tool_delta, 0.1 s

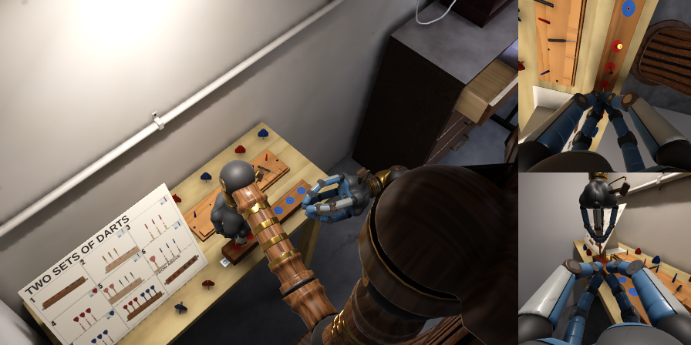R 188 1321 740, -94 2 -34, -23 71 67, 15, tips 0 -17 179, 17 0 179, 0 17 179, -17 0 179. L -17 1304 647, -1 100 0, 96 0 26, 0, tips 0 9 179, 9 -1 180, -1 -10 180, -9 0 179. Base. Camera 1431, 3 84 54, 100 -3 0

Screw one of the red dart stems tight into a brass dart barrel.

R500500500500500500501i500500500m500500500r500500500 L499499505500500548500t500489494i484500490m499517490r516500490 B500500500
